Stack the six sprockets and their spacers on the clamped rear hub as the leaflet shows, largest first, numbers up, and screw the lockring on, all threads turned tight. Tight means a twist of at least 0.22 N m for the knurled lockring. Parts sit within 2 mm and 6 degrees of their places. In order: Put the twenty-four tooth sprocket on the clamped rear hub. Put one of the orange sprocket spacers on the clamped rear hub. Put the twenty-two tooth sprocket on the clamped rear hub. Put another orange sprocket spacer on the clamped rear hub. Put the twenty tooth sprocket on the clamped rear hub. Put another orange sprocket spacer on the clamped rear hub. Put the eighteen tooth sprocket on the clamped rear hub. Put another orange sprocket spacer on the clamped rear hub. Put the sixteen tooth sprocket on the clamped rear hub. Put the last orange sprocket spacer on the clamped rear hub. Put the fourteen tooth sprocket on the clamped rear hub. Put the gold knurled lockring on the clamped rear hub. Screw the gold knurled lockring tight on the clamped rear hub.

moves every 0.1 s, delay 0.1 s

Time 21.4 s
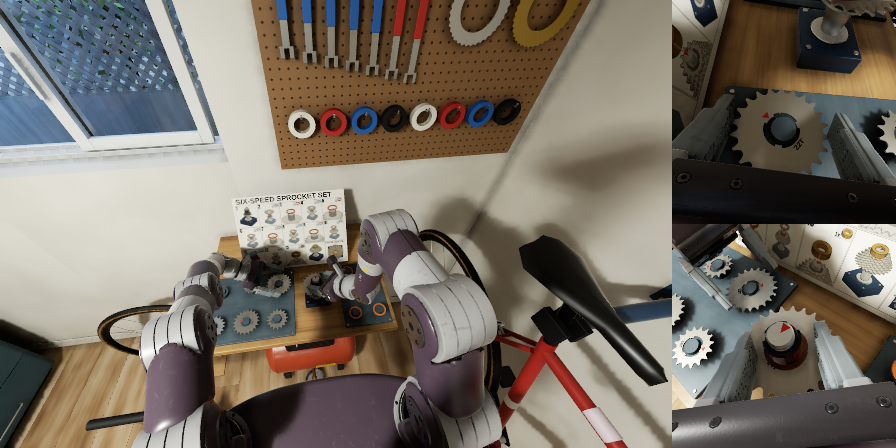C546 R478690361437562547560500580057e518587322 L443710372582557502503500400091e415634319

R535487498501500501500 L503477499501493500500
R537500516 L511467498500490500500
R535514531501501501500 L519461496500487500500
R534520539501501502500 L523457495500486500500
R532521538501501502500 L526457493499487499500
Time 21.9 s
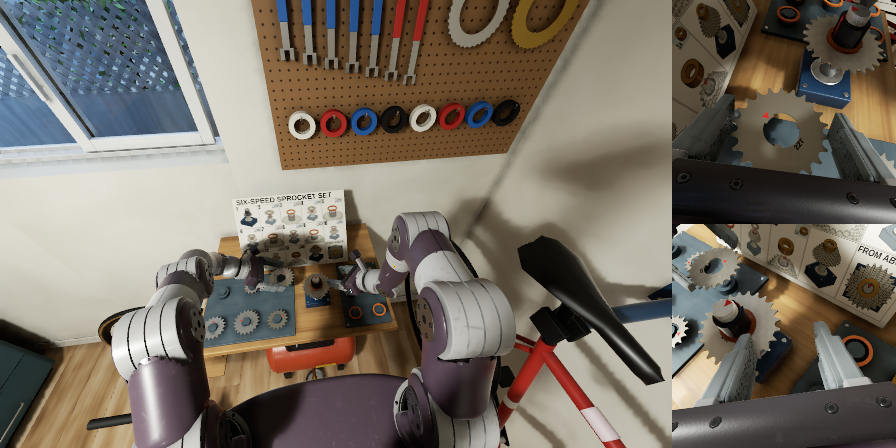C546 R495691369436560548560500580057e532588323 L448696371580558518522501402091e417615317

R526522533 L529463491499486499500
R518524527502502500500 L532471491500485499500
R510522520 L534483490500485499500
R504518515 L535494490500485499500
R501510508 L534500491500485499500
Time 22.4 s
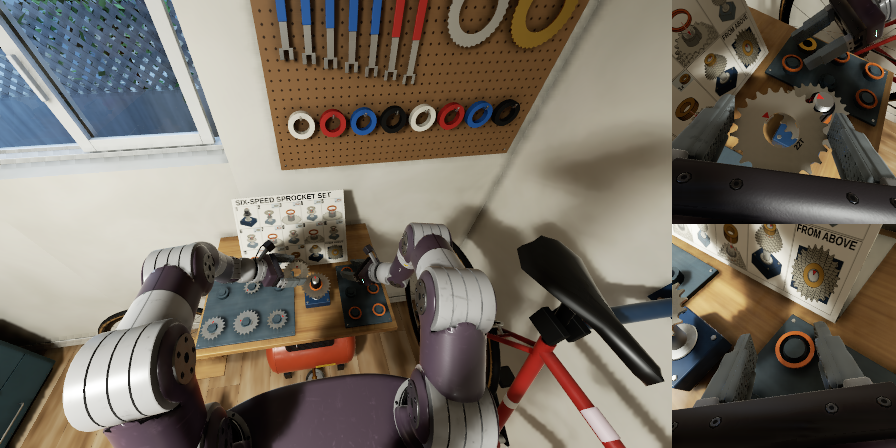C546 R505704384435557550561500579057e541604332 L464682367571558540548500413091e429592307

R500503502 L532502491500485499500
L527502491500488499500
L520501492500491500500
L511500495500495500500
hold
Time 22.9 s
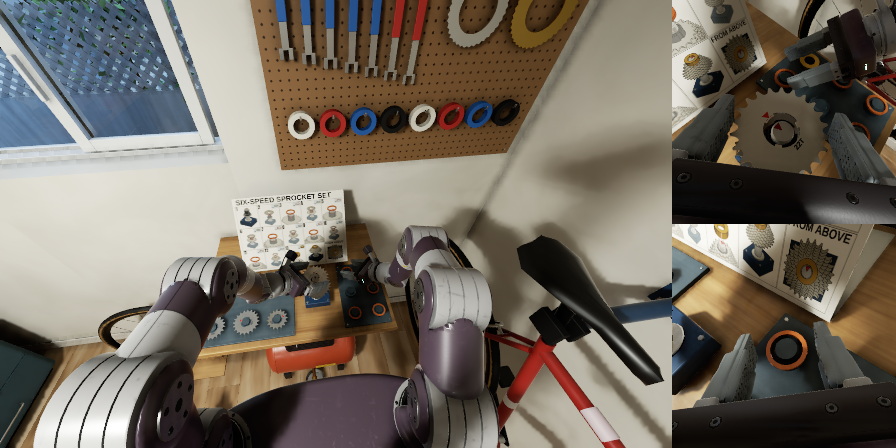C546 R505705386436558550561500579057e541608333 L478683363561558555567500426091e441589299

hold
hold
hold
hold
hold
R499498498 L500499498
